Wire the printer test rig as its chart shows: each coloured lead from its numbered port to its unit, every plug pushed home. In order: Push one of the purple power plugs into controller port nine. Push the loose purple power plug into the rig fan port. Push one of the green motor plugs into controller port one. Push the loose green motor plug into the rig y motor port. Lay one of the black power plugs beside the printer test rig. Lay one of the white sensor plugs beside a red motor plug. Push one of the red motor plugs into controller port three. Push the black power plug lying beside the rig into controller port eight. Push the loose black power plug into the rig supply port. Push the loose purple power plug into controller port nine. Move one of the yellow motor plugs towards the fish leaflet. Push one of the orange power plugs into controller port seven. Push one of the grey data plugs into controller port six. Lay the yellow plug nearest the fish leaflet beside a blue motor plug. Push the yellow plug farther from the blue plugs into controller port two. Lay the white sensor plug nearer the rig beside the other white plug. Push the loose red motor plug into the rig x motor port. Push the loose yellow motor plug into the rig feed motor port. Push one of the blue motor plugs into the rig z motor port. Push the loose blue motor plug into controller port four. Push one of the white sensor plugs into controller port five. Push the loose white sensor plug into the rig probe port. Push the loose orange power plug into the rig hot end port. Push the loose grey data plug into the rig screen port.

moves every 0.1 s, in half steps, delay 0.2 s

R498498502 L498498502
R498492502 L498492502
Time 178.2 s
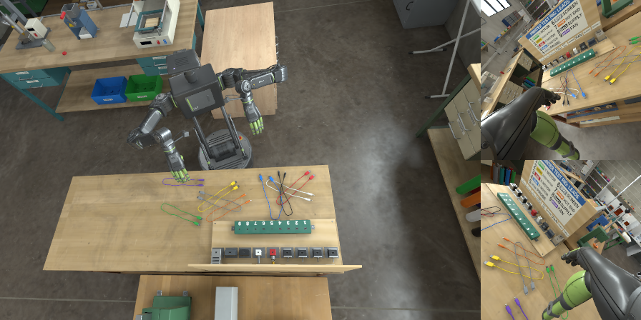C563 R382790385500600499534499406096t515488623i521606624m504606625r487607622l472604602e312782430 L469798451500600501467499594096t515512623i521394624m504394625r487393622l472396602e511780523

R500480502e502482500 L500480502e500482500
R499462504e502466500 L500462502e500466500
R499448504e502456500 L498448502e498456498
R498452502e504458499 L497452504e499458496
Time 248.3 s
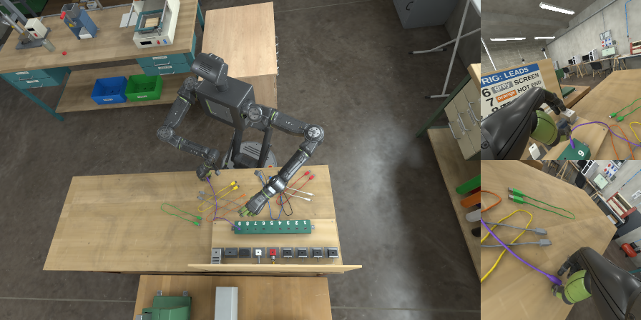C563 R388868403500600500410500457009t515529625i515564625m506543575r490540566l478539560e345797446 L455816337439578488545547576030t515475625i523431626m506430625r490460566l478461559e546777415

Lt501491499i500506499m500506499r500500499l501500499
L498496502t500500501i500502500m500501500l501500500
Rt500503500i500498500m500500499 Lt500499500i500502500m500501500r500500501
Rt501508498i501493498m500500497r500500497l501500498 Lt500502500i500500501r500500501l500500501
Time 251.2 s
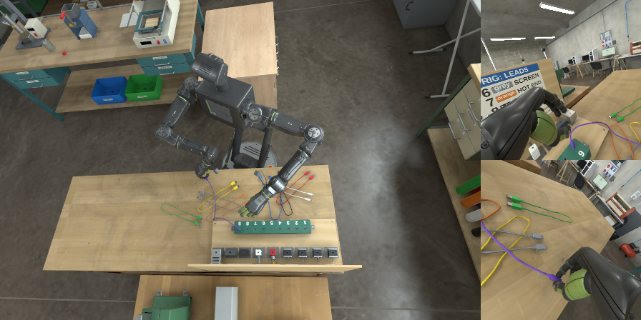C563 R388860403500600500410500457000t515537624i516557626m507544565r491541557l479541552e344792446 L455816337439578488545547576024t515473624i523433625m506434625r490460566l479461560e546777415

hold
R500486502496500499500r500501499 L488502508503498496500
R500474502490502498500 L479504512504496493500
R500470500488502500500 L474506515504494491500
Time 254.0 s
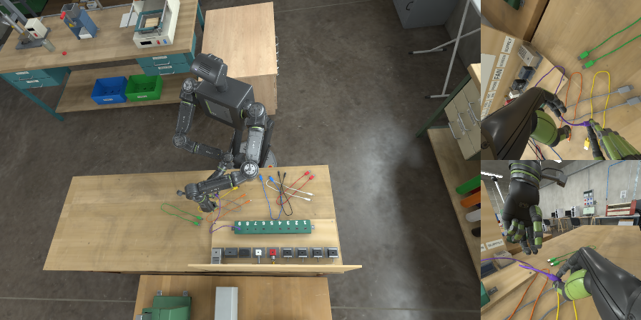C563 R409852372503564423409469471000t516537624i516557626m507545563r490543556l478542551e362815445 L409837357534577554499442582024t515473624i523433625m506434625r490460566l479461560e466790379

L503524527e496498499
L504516519
L502504509500500500500
hold
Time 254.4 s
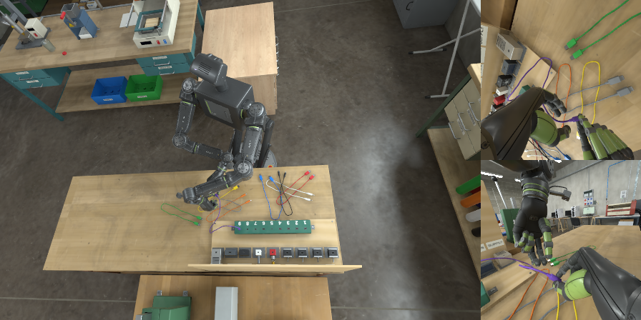C563 R409852372503564423409469471000t516537624i516557626m507545563r490543556l478542551e362815445 L409844363539568563494434575024t515473624i523433625m506434625r490460566l479461560e460789380

hold
L500506508500502500500
L503514513500504498500e498498500
L505518515e502500500
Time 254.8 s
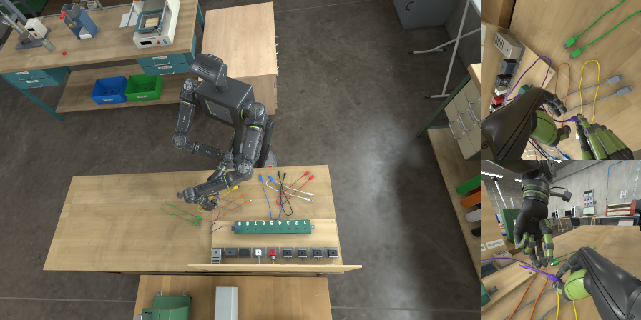C563 R409852372503564423409469471000t516537624i516557626m507545563r490543556l478542551e362815445 L409844363539567563495433574024t515473624i523433625m506434625r490460566l479461560e460789380

L503516515500502498500
L503514515
L501510515
L502504511e500500500
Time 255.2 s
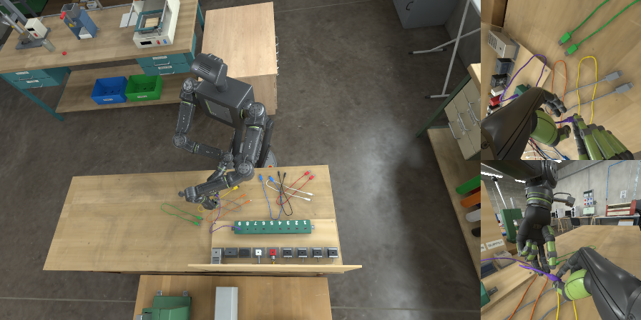C563 R409852372503564423409469471000t516537624i516557626m507545563r490543556l478542551e362815445 L410848366541566563495433574024t515473624i523433625m506434625r490460566l479461560e461790380

Le498494500
hold
hold
hold
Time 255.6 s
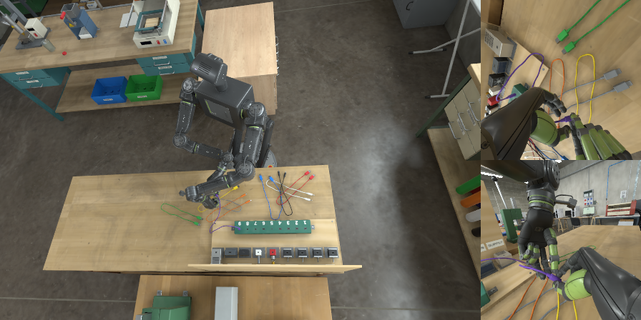C563 R409852372503564423409469471000t516537624i516557626m507545563r490543556l478542551e362815445 L410849367541566563495433574024t515473624i523433625m506434625r490460566l479461560e461790380

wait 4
L501500504t500496500i500505500m500505500
L503502505
Li500506500m500505500
Lt500497500i500506500m500505500
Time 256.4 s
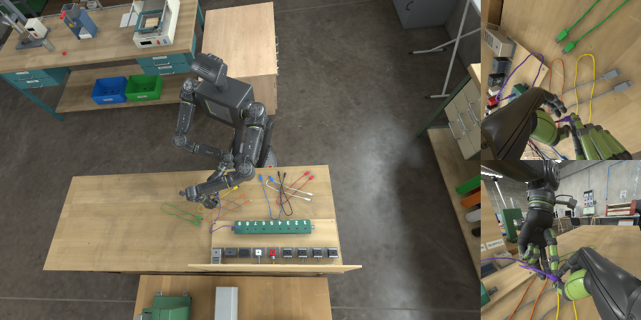C563 R409852372503564423409469471000t516537624i516557626m507545563r490543556l478542551e362815445 L410849367541566563495433574018t515470624i524437626m506437625r490460566l479461560e462790380

Lt500497500i500506500m501505500
Li500506500m501505500
Lt500497501i500506500m500505500
L499498504t500497500i500501499m500505500
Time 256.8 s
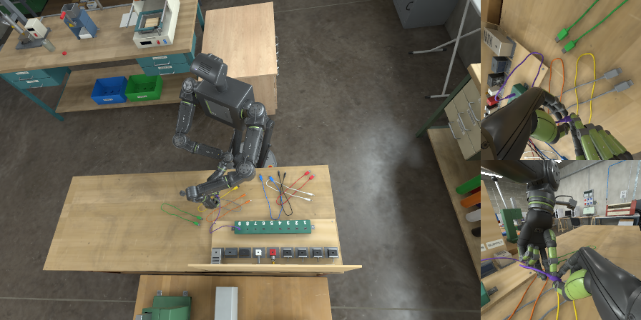C563 R409852372503564423409469471000t516537624i516557626m507545563r490543556l478542551e362815445 L410850367541566563495433574009t515467624i524443626m507443625r490460566l479461560e462790380

Lt500496500i500500499m500505500
L499498504
Lt500495498i499505499m499502498l500500499
Lt500491497i499507498m499504497r500500497l500500498
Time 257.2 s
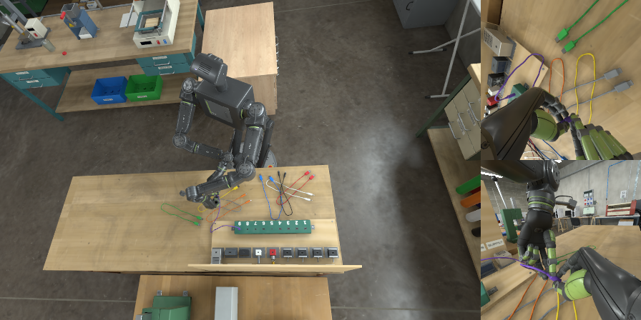C563 R409852372503564423409469471000t516537624i516557626m507545563r490543556l478542551e362815445 L410850367541566563495433574004t515465625i524444625m507447626r490460566l479461560e462790380

Rt501511497i501489496 Lt501487496i498509498m499506497l501500497
Rt500504499i500496499 Lt501489496r500500497
Rt500499500i500501500e499512506 Lt501491497i499506498m500505497r500500497l501500497
Rt500497500i500503500 Lt501493498i499505498m500504498r500500497
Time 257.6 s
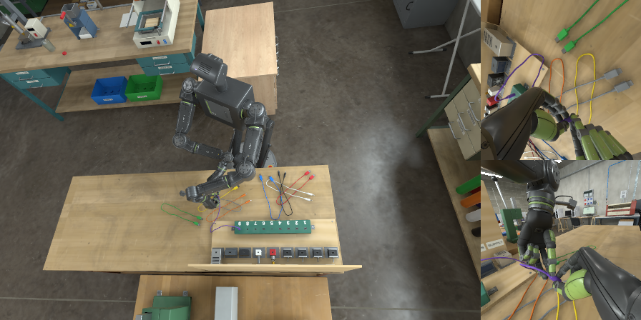C563 R409852372503564423409469471000t515536625i516557626m507545563r490543556l478542551e362815445 L410850367541566563495433574001t515463624i524447626m506448626r490460563l479461557e462790380

Rt500496500i500505500 Lr500500497l500500498
Rt500492500i499509500m500498503r500499502l500499501 Lr500499498l500499498
Rt500492499i499507500m500499507r500498506l500498505 Lt501491498r500499498
Rt500495500m500501506r500499504l500499504 Lt501490497i499505498m499505497r499499498l500499498
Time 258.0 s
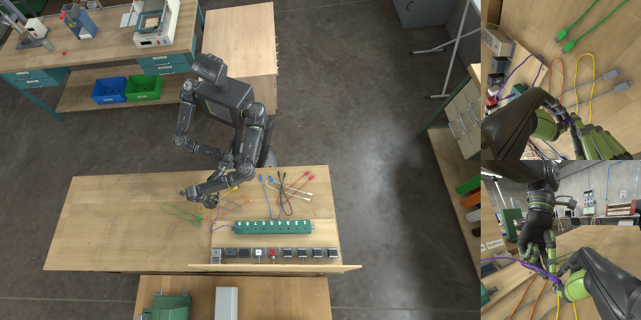C563 R409851372503564423409470471006t515532625i516561626m507545563r490543556l478541551e362816446 L410850367541566563495433574001t515464624i524448625m506448625r491460560l479461555e462790380

Rt500499500m500500503r500499503l500499503
Rt500501500m500500502r500500502l500500502
Ri500499500m500500502 Lt500491497i499503499m500505498r500499498l500499499
Rt500501500r500500502l501500502
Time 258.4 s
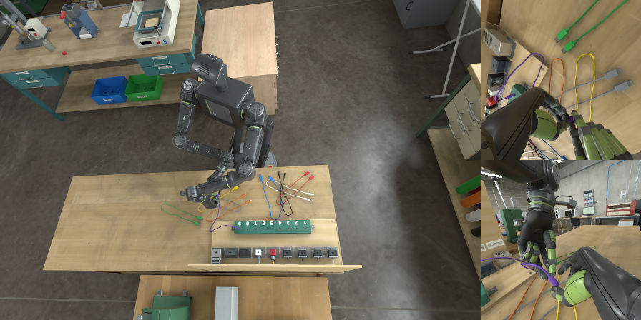C563 R409852372503564423409469471014t515526625i515567626m507544569r490541561l478540556e362816446 L410850367541566563495433574000t516462624i523451624m506448625r490459558l479459552e462790380

R499496504m499500502r500500502e501512506
R500492508m499500502r500500502l501500502e498516512
R499488516m500500502r500500502e493516513 Lr500499499l500500499
R496476530m500500502e487516516
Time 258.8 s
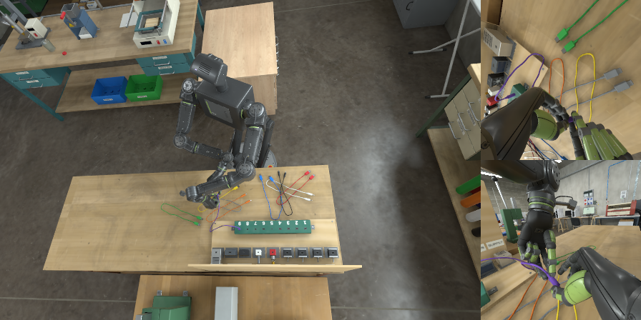C563 R409851373503564423409470471013t515527624i515566626m506544572r490541564l479539558e362818447 L410850367541566563495433574000t516462624i523451624m506448625r490458556l478458552e462790380

R487466542r500499501e475520521 L500494502
R464458554502494502500e449526540 L504476499496506497500
R436458560503490505500e420518553 L509456494491512496500e503464495
R416462558505488507500e401492555 L518436481487518495500e509434494
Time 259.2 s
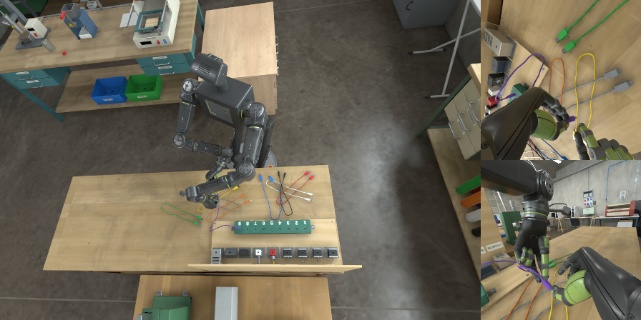C563 R407846379504564423410470470013t515527624i515566626m506544574r490540566l479540559e359821450 L411849367542566562495433574000t516462624i523451624m506448625r490457556l478458551e462790380

R406470550505486507500e394472560 L531426470483522492500e516424493
R403474545505486507500e392460567 L546434456481524492500e527440496
R405476546505486507500e398454577 L556452446481524492500e538462496
R405474546505486507500e404448588 L561460441481524492500
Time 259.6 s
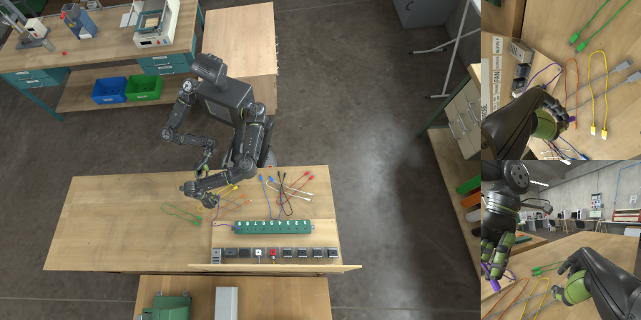C563 R386838392508568427415466459013t515527624i515566626m506544574r490540566l479540559e334818466 L417835359554571546505443582000t516462624i523451624m506448625r490457556l478458551e467775378

R405474546505488507500e412444600 L558462438481524492500
R405474546505488507500e422442610 L537466428481524494500
R405476546503486507500e434434619 L515470419481524494500
R403476545502486509500e447432628 L500478412479524494500
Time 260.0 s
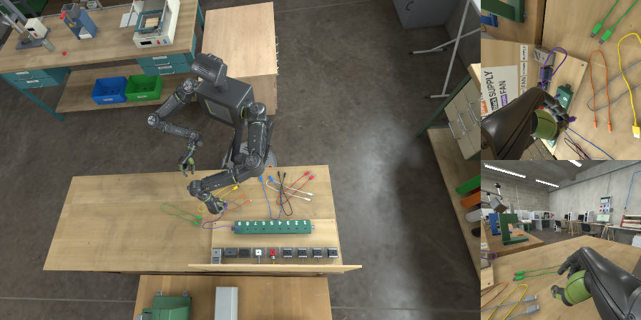C563 R366833401512571431422464450013t515527624i515566626m506544574r490540566l479540559e315806487 L429827344564572525518454587000t516461624i523451624m506447626r490457556l478458551e475770378

R401474545504488509500e463434631 L494484409478524496500t500490497i499503499m500507497
R403474545505488507500e478438634 L498492410478524496500t500488496i499504499m500507496
R407476546503486507500e495444630 L507498409476524497500m499508496
R407474546502486509500 L519500410476524499500t500487495i499505498
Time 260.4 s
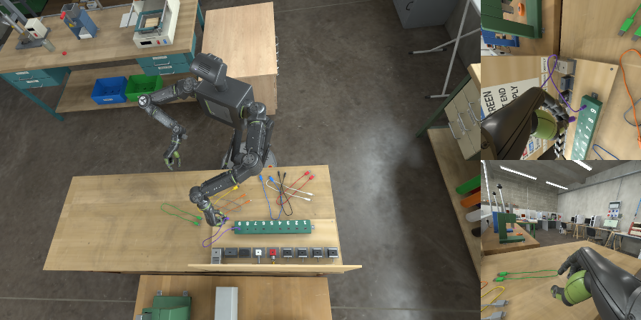C563 R347829409514573433428461442013t515527624i515566626m506544574r490540566l479540559e307796508 L429824326569572506530464589000t516461624i523451624m506447626r490457556l478458551e472768378

R405476546502486509500 L530506412476524499500
R405474544502486509500 L547512420476524499500m500508496
R408476542502488509500 L559516431478522499500
R418476540500488508500 L564524446479520502500
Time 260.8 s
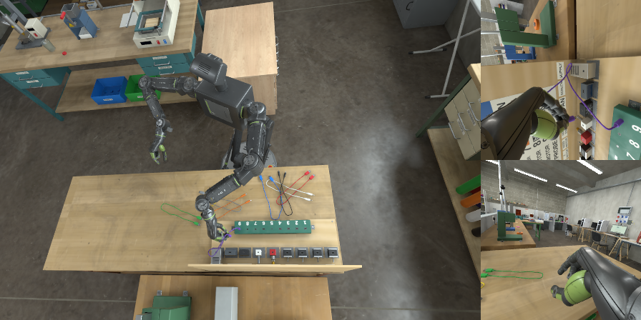C563 R326825419516576437437458435013t515527624i515566626m506544574r490540566l479540559e308785534 L433824306570569482545478587000t516461624i523452624m505448626r490457556l478458551e473770378

R425478537501488506500 L561530460481520502500
R434480531501490506500 L551530472483516503500t500490497i499504499m500507497
R450484522501494506500 L528526485487512501500t500492497i499503499m500506497
R464488517499496504500 L511524494489508502500
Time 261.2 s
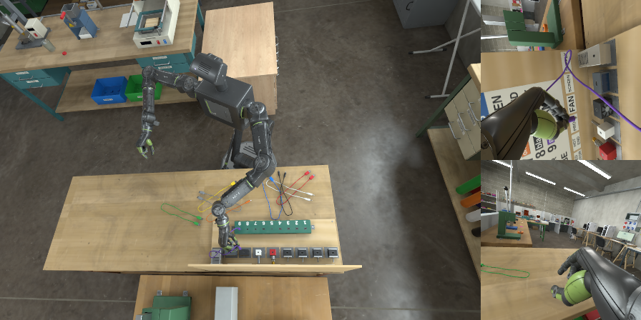C563 R307820428517577439446456428013t515527624i515566626m506544574r490540566l479540559e315780550 L447830293565565460558492581000t516461624i523452625m506447626r490457556l478458551e488775378

R466492517499496504500 L504524499489508502500t499491497m499507497
R466492517501496504500 L506522499491508502500
R468490518501496504500 L506520499491508502500
R465488519501494504500 L507522497
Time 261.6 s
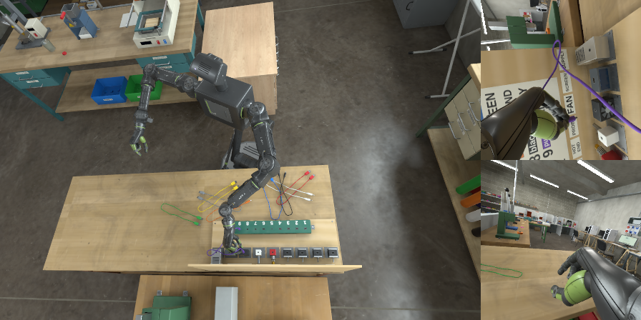C563 R300818431517578440449454427013t515527624i515566626m506544574r490540566l479540559e316779552 L448835292562563452563498578000t517461624i523452625m507448626r490457556l478458551e491778378

R461488519501494504500 L504522499
R468488516499494504500 L500518500
R484494509 L500510500
hold
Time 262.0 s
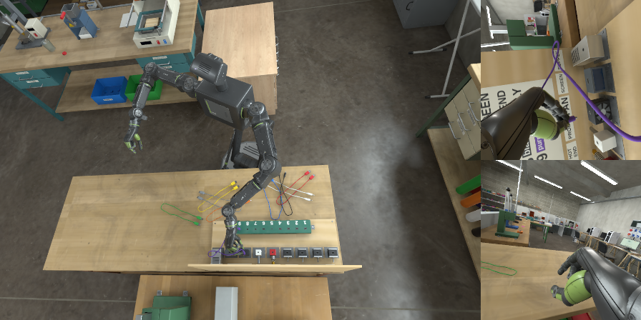C563 R291816435517579441454453425013t515527624i515566626m506544574r490540566l479540559e316779553 L448841291560562449565500576000t516461624i523452625m507448626r490457556l478458551e492781378

hold
hold
hold
R504496501 L504498501
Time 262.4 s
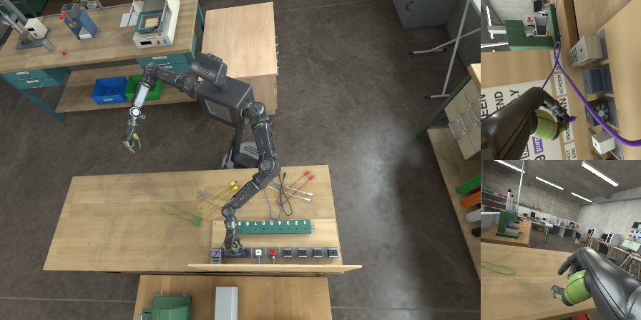C563 R290816436518579441454453424013t515527624i515566626m506544574r490540566l479540559e316779553 L448841291560562449565500576000t516461624i523452625m507448626r490457556l478458551e492782378

R506496501 L506498499
hold
hold
hold
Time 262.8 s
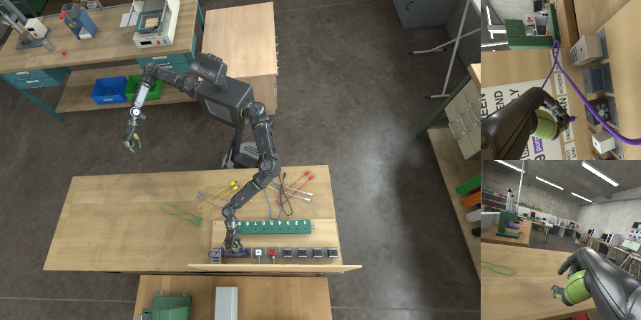C563 R291816436517579441454453424013t515527624i515566626m506544574r490540566l479540559e317779554 L449841291560562449565500576000t516461624i523452625m507448626r490457556l478458551e492782378

hold
L500500500511500504500
L500504500524500511500
L500504500528500514500
L500506500528498514500
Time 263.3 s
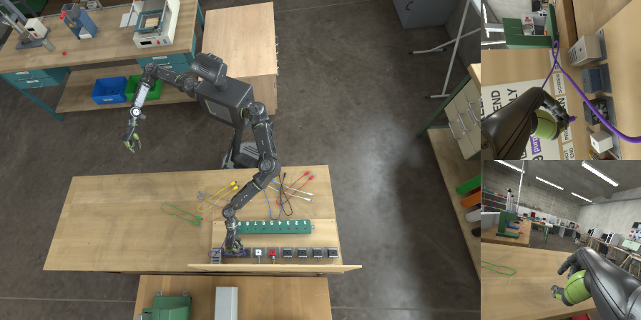C563 R291816436517579441454453424013t515527624i515566626m506544574r490540566l479540559e317779554 L449842291558568455564496576000t516461624i523452625m507448626r490457556l478458551e492781378

L498504500530498514500
L498506500528500512500
L500502500517500508500
Le490498498
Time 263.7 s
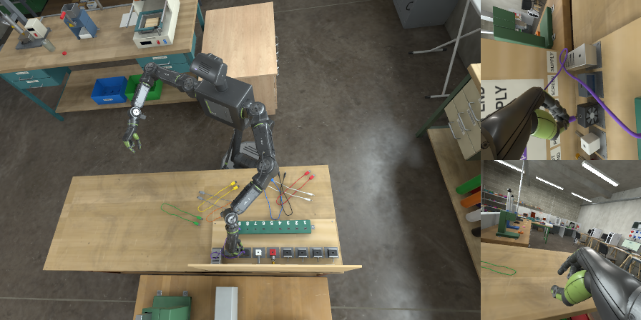C563 R291816436517579441454453424013t515527624i515566626m506544574r490540566l479540559e317779554 L448844291551581471565486575000t516461624i523452625m507448626r490457556l478458551e489781378

hold
hold
L504498503
L504500503498500500500
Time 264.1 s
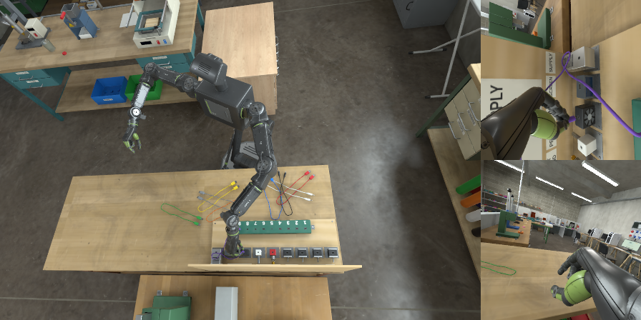C563 R291816436518579441454453424013t515527624i515566626m506544574r490540566l479540559e317779554 L448844291550582473565485575000t516461624i523452625m507448626r490457556l478458551e488781378

L504504503
L504508503
L503510505
L503510505
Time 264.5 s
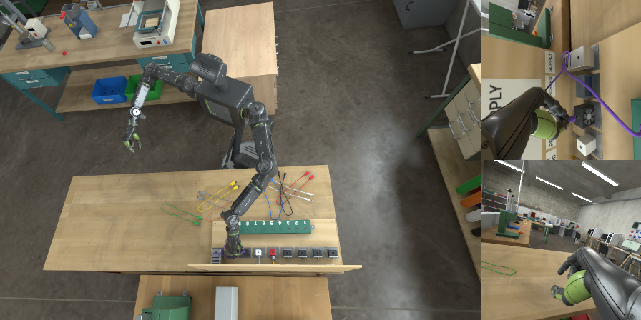C563 R291816436517579441454453424013t515527624i515566626m506544574r490540566l479540559e317779554 L448845292550582473565485575000t516461624i523452625m507448626r490457556l478458551e488781378

L503508505
Lt500488496i499504498m499507496
Lt500487495m499508496
Lt500486495i499505498
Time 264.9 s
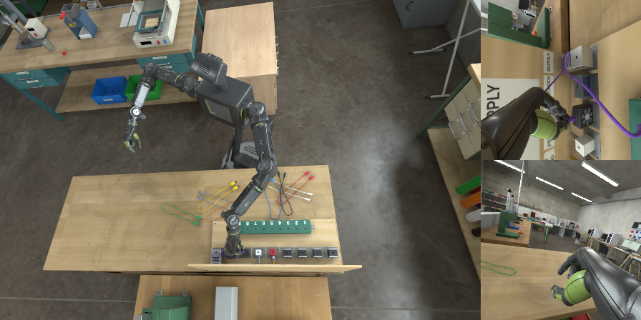C563 R291816436518578441454453424013t515527624i515566626m506544574r490540566l479540559e317779554 L448846292550582472565486575000t516462624i523452624m506448626r490457556l478458551e489782378

hold
hold
hold
L505512503t500485495i498505498m500508496
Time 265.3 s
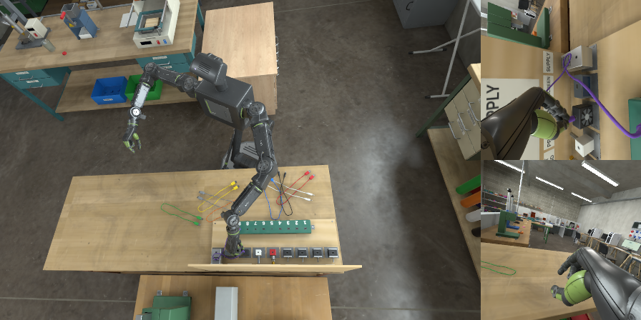C563 R291816436518579441454453424013t515527624i515566626m506544574r490540566l479540559e316779554 L448846292550582472565486575000t517461624i524453624m506448626r490457556l478458551e489782378

L505518503t500484494m500509495
L505524503
L504528503
L505534503
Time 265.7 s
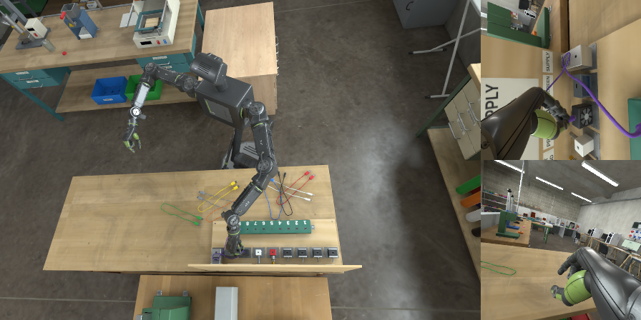C563 R291816436518578440454453425013t515527624i515566626m506544574r490540566l479540559e316779554 L448847292550582472565486575000t518461624i524453624m506449625r490457556l478458551e489782378

L505536503
L507530504
L507528504
L506518501
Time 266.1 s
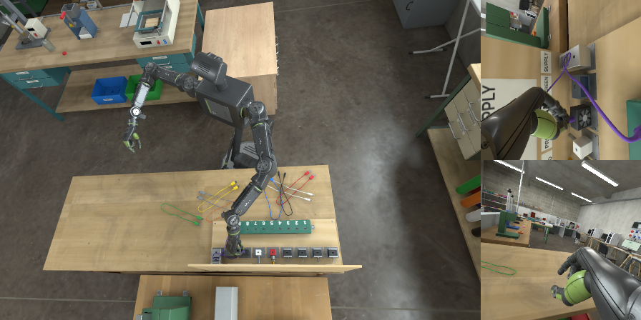C563 R291816436518578440454453425013t515527624i515566626m506544574r490540566l479540559e316779553 L448849292550582471565487575000t517462624i524453624m507450624r490457556l478458551e488783378

L506506501
L504500499
L502496498
L502494500
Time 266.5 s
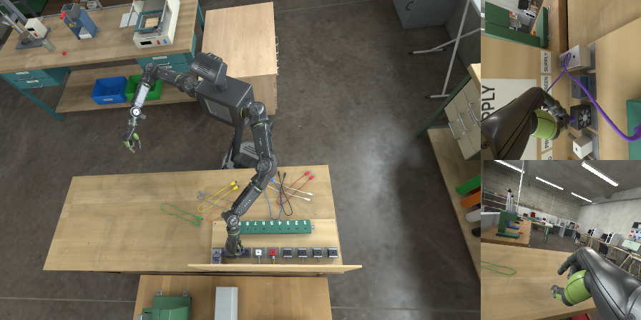C563 R291816435518579441454453424013t515527624i515566626m506544574r490540566l479540559e316779553 L448848292550582473565485575000t517461624i524452625m507450625r490457556l478458551e488783378

hold
Lt499489496i498503498m499506497
hold
hold
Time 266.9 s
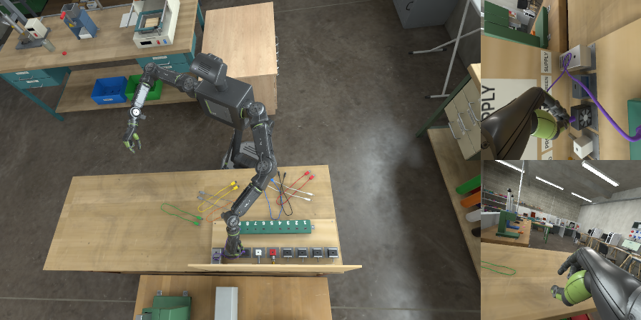C563 R291816436517579441454453424013t515527624i515566626m506544574r490540566l479540559e317779554 L448848292550582473565485575000t517461624i524452625m507449625r490457556l478458551e488783378

Lt498495498i500498500m499500498r500501502l500501501
Lt498507500i502487502m500489500r500501504l501502505
Lt498516500i502481501m500483500r500502508l501502507
Lt498518501i500482500m500482500r500501505l501501506
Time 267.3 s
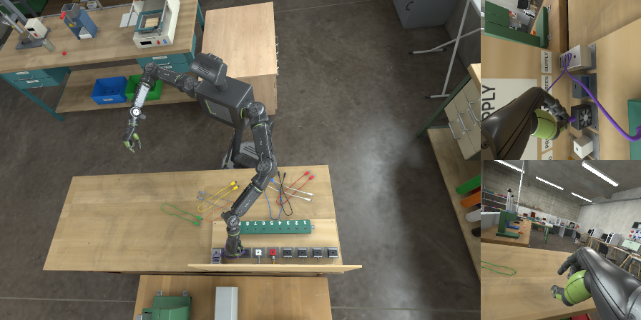C563 R291816436517579441454453424013t515527624i515566626m506544574r490540566l479540559e317779554 L448848292550582473565485575000t517461623i524448625m507445625r490458558l478460552e488783378

Lt499512500i499489499m499489500
Lt500504500i499495500m499496500r500500502l500500502
hold
Lr500500502
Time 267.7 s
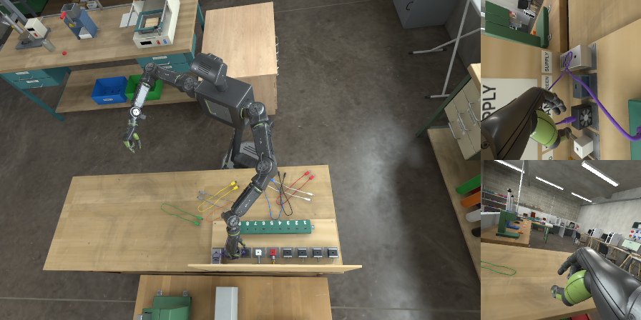C563 R291816436517579441454453424013t515527624i515566626m506544574r490540566l479540559e317779554 L448848292550582473565485575034t515478624i524430625m506428625r490459563l479461558e488783378

Lr500500502
L502496502
L497490504
L495482505
L488470510e496478499
L483458515500500502500
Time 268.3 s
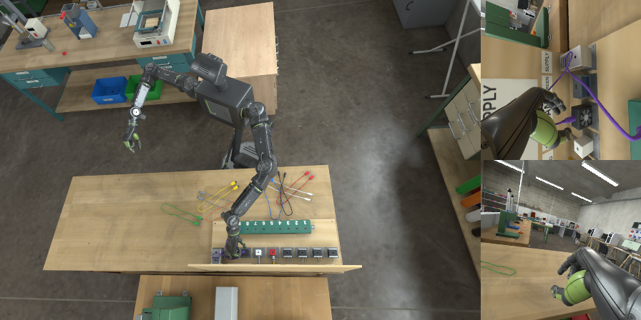C563 R291816436517579441454453424013t515527624i515566626m506544574r490540566l479540559e317779554 L447847292550582473565485575034t515478624i524429625m506429625r490460566l478461559e488782378

L482450519503496515500
L489450524506494530500
L501456533507492536500
L512464541506492538500
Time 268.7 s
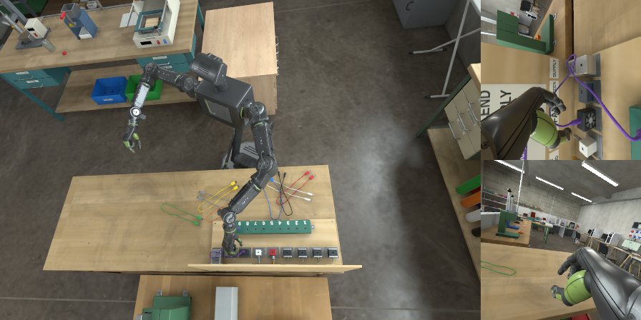C563 R291816436518579441454453424013t515527624i515566626m506544574r490540566l479540559e317779554 L444839294547584474564488575034t515478624i524429625m506429625r490460566l479461559e490778378

L519470545504494538500
L521474547504496538500
L520476549506498538500
L520478549506498538500
